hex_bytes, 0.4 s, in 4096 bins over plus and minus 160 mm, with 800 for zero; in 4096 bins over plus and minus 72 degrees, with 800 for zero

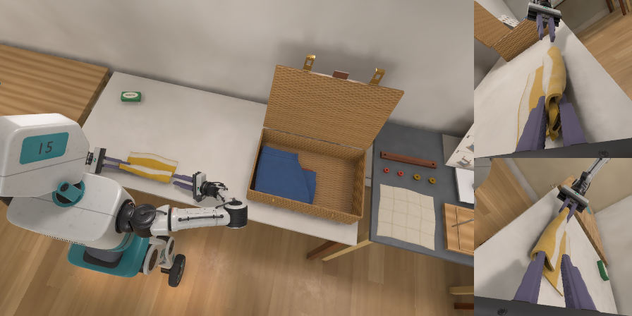R -264 1345 535, -87 32 37, 2 -73 68, 27. L -529 1379 619, 94 33 -8, -22 43 -88, 18. Base. Camera 1412, 3 90 44, 100 -3 0

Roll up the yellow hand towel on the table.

800800800800800800C9F8008008007FD8007F7BD2800800800
